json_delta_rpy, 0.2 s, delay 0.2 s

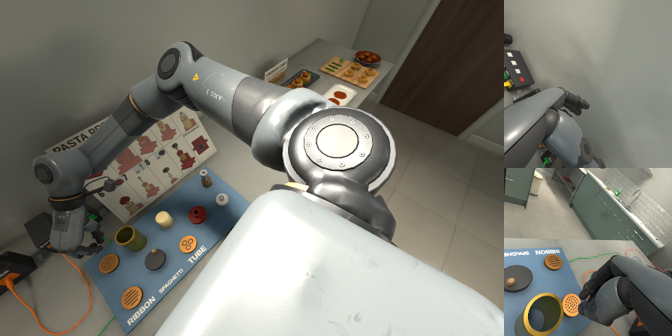R 509 47 121, 1 0 -100, -44 90 0, 0, tips 17 37 124, 24 56 125, 6 52 125, -13 40 67. L 475 281 495, 50 -87 4, -82 -45 36, 96, tips 17 13 122, 29 -106 124, 6 -107 125, -18 -107 121. Base. Head -56 55. Camera 90 -60 679, 32 -47 -82, -83 -56 0

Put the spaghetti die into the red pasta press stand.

{"right": {"position": {"x": -0.1, "y": 3.5, "z": -4.4}, "grip": 0.38, "thumb": {"thumb_x": 0.0, "thumb_y": -11.3, "thumb_z": 0.0}, "index": {"index_x": 1.6, "index_y": 11.4, "index_z": 0.0}, "middle": {"middle_x": 0.0, "middle_y": 11.2, "middle_z": -0.1}}}
